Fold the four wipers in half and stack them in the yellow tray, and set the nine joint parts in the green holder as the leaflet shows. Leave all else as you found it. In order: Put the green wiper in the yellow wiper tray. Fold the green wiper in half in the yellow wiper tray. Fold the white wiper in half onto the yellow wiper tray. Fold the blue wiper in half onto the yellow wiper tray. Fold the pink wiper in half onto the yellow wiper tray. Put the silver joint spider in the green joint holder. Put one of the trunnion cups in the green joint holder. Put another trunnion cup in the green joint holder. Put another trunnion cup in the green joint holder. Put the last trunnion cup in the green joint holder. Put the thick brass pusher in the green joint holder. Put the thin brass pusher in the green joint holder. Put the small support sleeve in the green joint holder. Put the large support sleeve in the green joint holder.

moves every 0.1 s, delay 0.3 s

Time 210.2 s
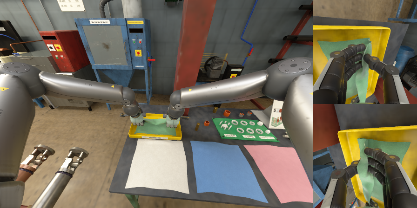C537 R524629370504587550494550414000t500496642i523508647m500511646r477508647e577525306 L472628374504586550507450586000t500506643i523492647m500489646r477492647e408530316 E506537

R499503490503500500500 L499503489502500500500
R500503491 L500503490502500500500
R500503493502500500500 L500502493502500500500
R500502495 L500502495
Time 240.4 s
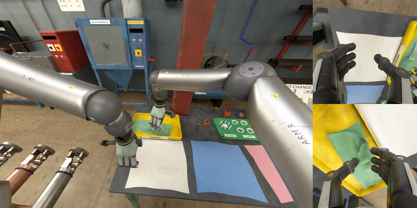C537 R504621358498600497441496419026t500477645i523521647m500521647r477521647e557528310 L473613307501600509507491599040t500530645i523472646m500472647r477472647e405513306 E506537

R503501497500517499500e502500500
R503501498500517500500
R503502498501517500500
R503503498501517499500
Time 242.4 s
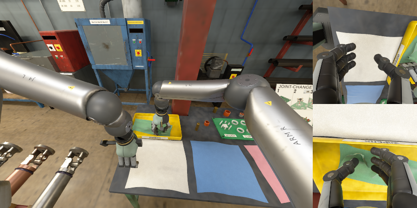C537 R506634356500600500400500492026t500477645i523521647m500521647r477521647e561537312 L473613307501600509507491599040t500530645i523472646m500472647r477472647e405513306 E506537

hold
Rt500501500i500498500m500498500r500498500
Rt500505500i500495500m500495500r500495500
Rm500495500
Rt500505500i500495500m500495500r500495500
Rt500501500i500499500m500499500r500499500
Rt500505498i500497499m500497499r500497499
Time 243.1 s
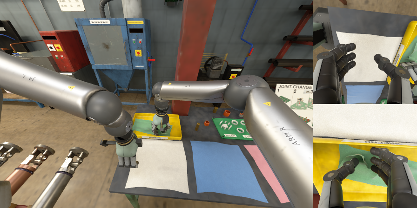C537 R506634356500600500400500492024t500478645i523519647m500519647r477519647e561537312 L473613307501600509507491599040t500530645i523472646m500472647r477472647e405513306 E506537

Rt500501500i500499500m500499500r500499500
Rt500504499i500498499m500497499r500498499
Rt500507498i500496499m500496499r500496499
Rt500499500i500500501m500500501r500500501
Rt500501500i500500501m500499500r500500501
Rt500497502i500502501m500502501r500502501
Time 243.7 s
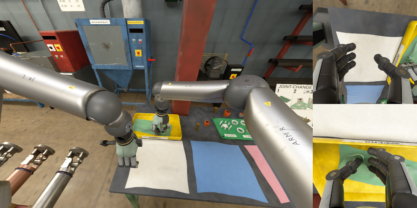C537 R506634356500600500400500492012t500485644i523514646m500514646r477514646e561537312 L473613307501600509507491599040t500530645i523472646m500472647r477472647e405513306 E506537

hold
Rt500507500i500496500m500494499r500496500
Rt500510497m500492497
Rt500511496
Rt500510496m500493497
Rm500493497
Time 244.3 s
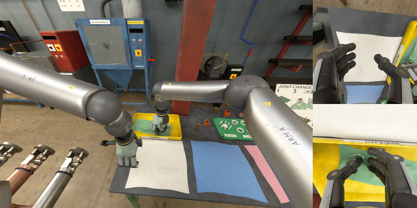C537 R506634356500600500400500492010t500485645i523514647m500513647r477514647e561537312 L473613307501600509507491599040t500530645i523472646m500472647r477472647e405513306 E506537

hold
hold
hold
hold
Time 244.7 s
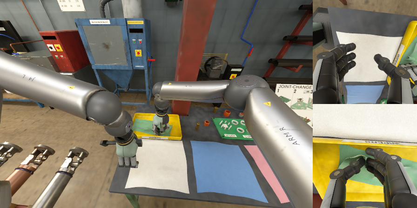C537 R506634356500600500400500492000t500493643i523510647m500509645r477510647e561537312 L473613307501600509507491599040t500530645i523472646m500472647r477472647e405513306 E506537

hold
hold
hold
hold
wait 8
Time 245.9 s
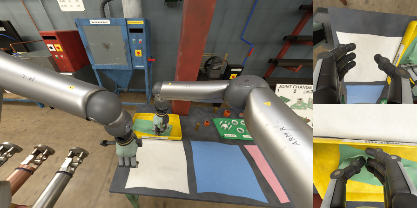C537 R506634356500600500400500492000t500493643i523510647m500509645r477510647e561537312 L473613307501600509507491599040t500530645i523472646m500472647r477472647e405513306 E506537

hold
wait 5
R501495499500499500500
R502490499500497500500
R503485499501495500500
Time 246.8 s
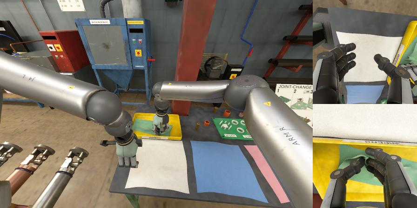C537 R506634356500600500400500492000t500493643i523510647m500509645r477510647e561537312 L473613307501600509507491599040t500530645i523472646m500472647r477472647e405513306 E506537

R504482499501494500500
R503480500500493500500
R503481500500492500500e497485496
R502482500501489500500
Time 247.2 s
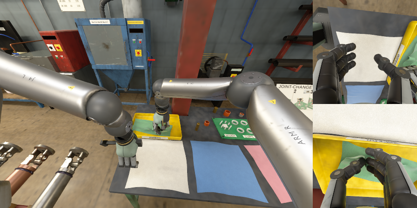C537 R507630356500600500401500487000t500493643i523510647m500509645r477510647e562535311 L473613307501600509507491599040t500530645i523472646m500472647r477472647e405513306 E506537

R502482499501486500500
R502482499500484500500
R502482500501484499500
R501482500501484499500
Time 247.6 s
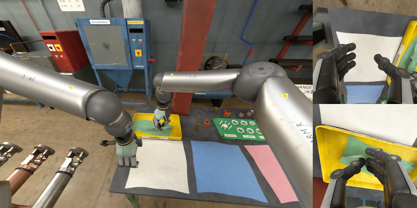C537 R508621357500600501405500470000t500493643i523510647m500509645r477510647e562527309 L473613307501600509507491599040t500530645i523472646m500472647r477472647e405513306 E506537

R501483499501484500500
R502483500501483500500
R502484499501484499500
R502483499501484499500
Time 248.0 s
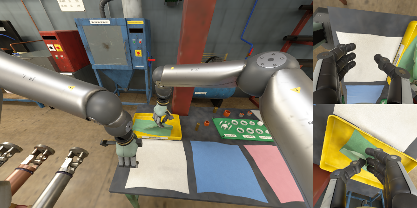C537 R508614357501600502413502450000t500493643i523510647m500509645r477510647e561522307 L473613307501600509507491599040t500530645i523472646m500472647r477472647e405513306 E506537

R501484499501484500500
R501484500501484500500
R502485499501484499500
R501486499501485499500
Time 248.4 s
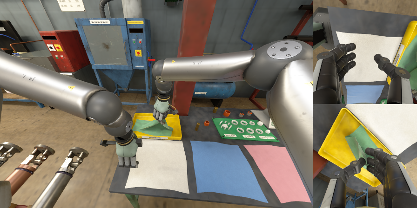C537 R509606358501600504430503428000t500493643i523510647m500509645r477510647e561515304 L473613307501600509507491599040t500530645i523472646m500472647r477472647e405513306 E506537

R501489499500487500500
R501491499500490500500
R501493499501493500500
hold
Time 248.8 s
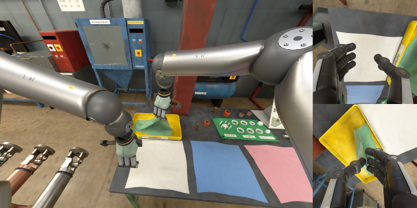C537 R509601358501600505446505416000t500493643i523510647m500509645r477510647e561512302 L473613307501600509507491599040t500530645i523472646m500472647r477472647e405513306 E506537

R501498499500499500500
hold
hold
Rm500493497
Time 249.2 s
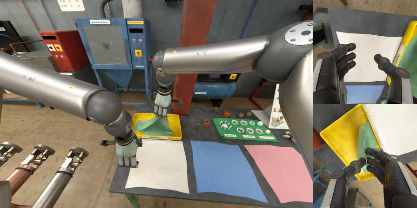C537 R509599358500600505454505411000t500493643i523510647m500510645r477510647e561510301 L473613307501600509507491599040t500530645i523472646m500472647r477472647e405513306 E506537

hold
hold
hold
hold
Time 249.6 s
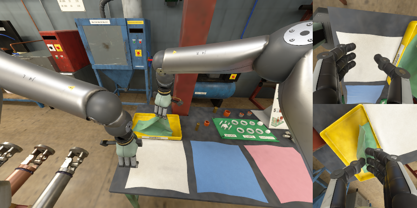C537 R509599358501600505454505411000t500494643i523510647m500510646r477510647e561510301 L473613307501600509507491599040t500530645i523472646m500472647r477472647e405513306 E506537

hold
hold
hold
hold
hold
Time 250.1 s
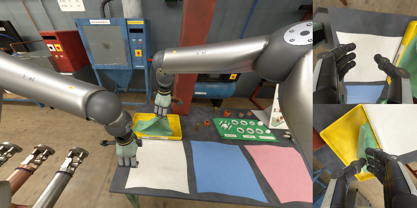C537 R509599358501600505454505411000t500494643i523510647m500510646r477510647e561510301 L473613307501600509507491599040t500530645i523472646m500472647r477472647e405513306 E506537

hold
hold
hold
hold
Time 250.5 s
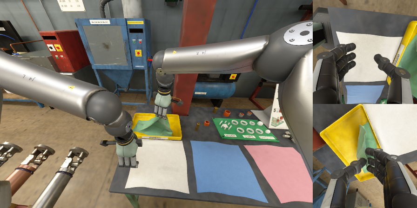C537 R509599358501600505454505411000t500494643i523510647m500511646r477510647e561510301 L473613307501600509507491599040t500530645i523472646m500472647r477472647e405513306 E506537

hold
Rm500492497
hold
hold
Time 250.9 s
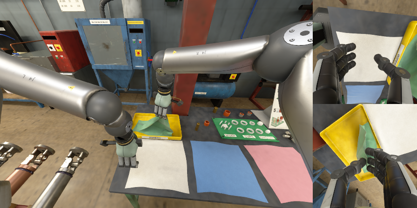C537 R509599358501600505454505411000t500494642i523510647m500511646r477510647e561510301 L473613307501600509507491599040t500530645i523472646m500472647r477472647e405513306 E506537

hold
hold
hold
hold
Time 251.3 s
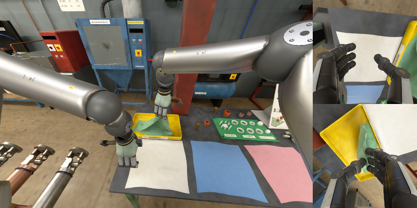C537 R509599358501600505454505411000t500494642i523510647m500511646r477510647e561510301 L473613307501600509507491599040t500530645i523472646m500472647r477472647e405513306 E506537

Rm500492497
hold
hold
hold
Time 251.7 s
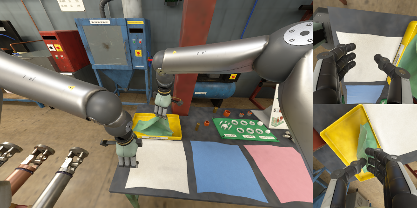C537 R509599358501600505454505411000t500495642i523510647m500511646r477510647e561510301 L473613307501600509507491599040t500530645i523472646m500472647r477472647e405513306 E506537

hold
hold
hold
hold
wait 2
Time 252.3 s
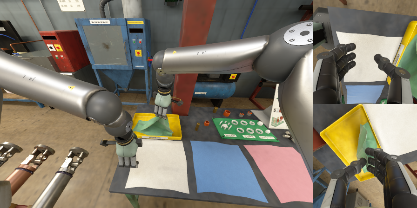C537 R509599358501600505454505411000t500495642i523510647m500511646r477510647e561510301 L473613307501600509507491599040t500530645i523472646m500472647r477472647e405513306 E506537

hold
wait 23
R502493498501498500500 L499495504500501498500t500499500i500501500m500501500r500502500
R503485498502496500500e499489493 L497489509499501494500i500500501r500501500
R503476498502494500500 L495483514499500490500t500496499i500502500m500502499r500503499
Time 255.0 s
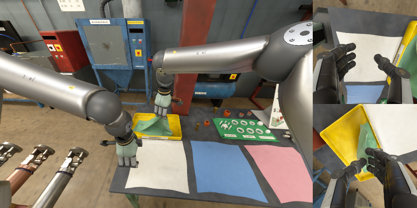C537 R509599358501600505454505411000t500495642i523510647m500511646r477510647e561510301 L473613307501600509507491599040t500530645i523472646m500472647r477472647e405513306 E506537

R503471497502492499500 L494480518499501487500t500499500i500501500m500501500r500501500
R505469497503491499500 L494479521498501486500t500499500
R506469497503491499500 L495481522498501486500t500495500i500503500m500503500r500503500
R507469497503492499500 L498483522498501486500t500501500i500499500m500499500r500500501
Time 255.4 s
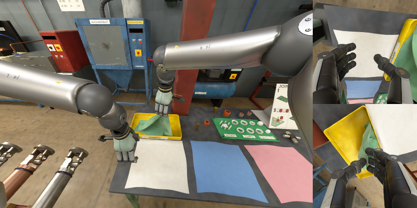C537 R510593358500600507459507409000t500495642i523510647m500511646r477510647e561505298 L471608311510599508507491599038t500529644i523472647m500473646r477473647e394515301 E506537

R507469497503492499500 L499485522498501486500t500496500i500503500m500502500r500503500
R507470498503491499500 L500489521498501486500t500501501i500501500m500501500r500499500e483515487
R507469497503491499500 L500492521498501486500i500501500m500501500
R507470497503494499500 L500494522498501485500r500499500
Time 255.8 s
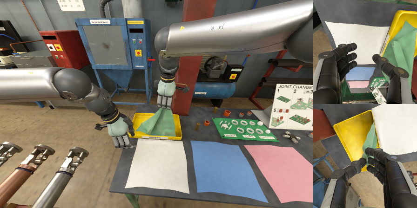C537 R512580357501599511472511405000t500495642i523510647m500511646r477510647e563498292 L470600320531595504507493600034t500526644i523474646m500475646r477475647e379524292 E506537

R508470497503497499500 L501496522498501484500
R508471497503498499500 L503497522498500484500
R508471496504498499500 L505498521498500484500
R508471496504497499500 L506498521498500483500
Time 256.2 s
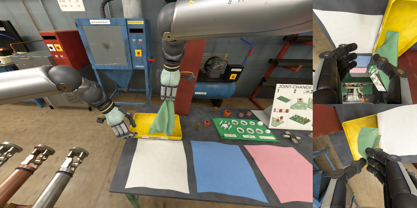C537 R515567357501599516483516403000t500495642i523510647m500511646r477510647e563491286 L471596330551586500508495600034t500526645i523475646m500475646r477475647e372531287 E506537

R509472496504497499500 L508498521498500483500
R509472497504498499500 L509499521498500484500
R509472496504498499500 L510500521498500484500
R508474496503498499500e497490485 L510500520498500485500
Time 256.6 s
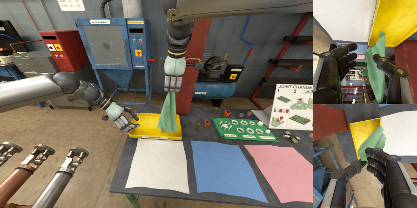C537 R518554356502598522487522403000t500495642i523510647m500511646r477510647e564486280 L473595340571571496508497600034t500527645i523475646m500475646r477475647e369539286 E506537

R508478497503498499500 L509500517499500486500
R506482497 L508500513499500489500
R505488497502499500500 L506500509499500493500
R504493498 L504499505500500496500
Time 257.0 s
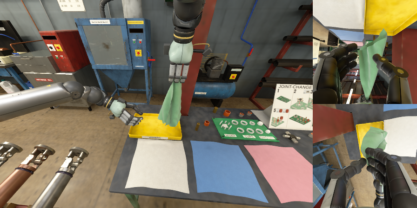C537 R522542355502596527491527404000t500495642i523510647m500511646r477510647e564480271 L478595350586550493508499600034t500527645i523475646m500475646r477475647e371547290 E506537

hold
hold
hold
hold
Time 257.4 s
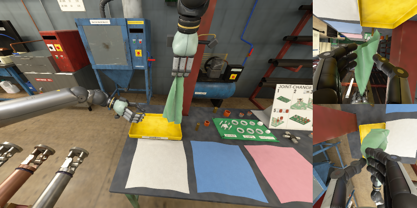C537 R523537354502595530493530405000t500495642i523510647m500511646r477510647e565480270 L480595354591542492508500600034t500527645i523475646m500475646r477475647e372549292 E506537

hold
hold
hold
hold
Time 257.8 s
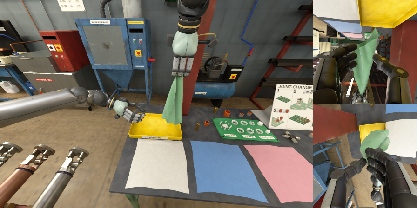C537 R523537354502595530492530405000t500495642i523510647m500511646r477510647e565480270 L480594354591541493508499600034t500527645i523475646m500475646r477475647e372549292 E506537

hold
hold
hold
hold
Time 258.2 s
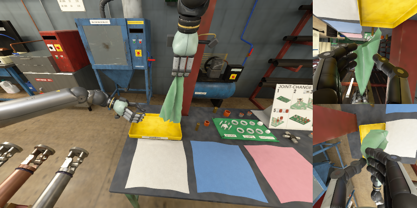C537 R523537354502595530492530405000t500495642i523510647m500511646r477510647e564480270 L480595354591541493508499600034t500527645i523475646m500475646r477475647e372549292 E506537

hold
hold
hold
hold
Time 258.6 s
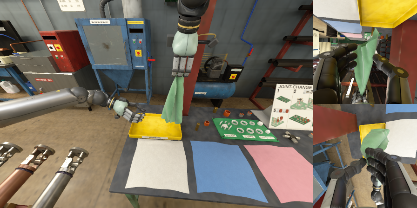C537 R523537354502595530492530405000t500495642i523510647m500511646r477510647e565480270 L480595354591541493508499600034t500527645i523475646m500475646r477475647e372549292 E506537

hold
hold
hold
hold
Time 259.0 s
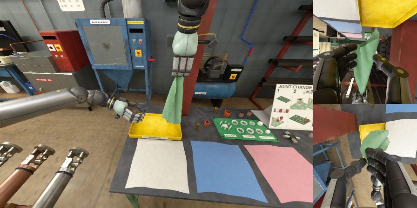C537 R523537354502595530492530405000t500495642i523510647m500511646r477510647e565480270 L480594354591541493508499600034t500527645i523475646m500475646r477475647e372549292 E506537

hold
hold
hold
hold
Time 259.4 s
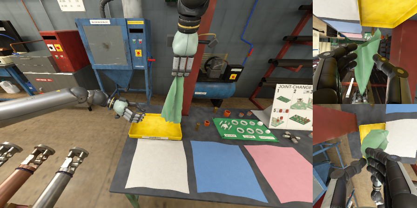C537 R523537354502595530492530405000t500495642i523510647m500511646r477510647e565480270 L480594354591541493508499600034t500527645i523475646m500475646r477475647e372549292 E506537

hold
hold
hold
hold
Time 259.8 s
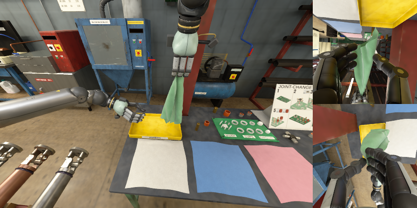C537 R523537354502595530492530405000t500495642i523510647m500511646r477510647e565480270 L480594354591541493508499600034t500527645i523475646m500475646r477475647e372549292 E506537

hold
hold
hold
hold
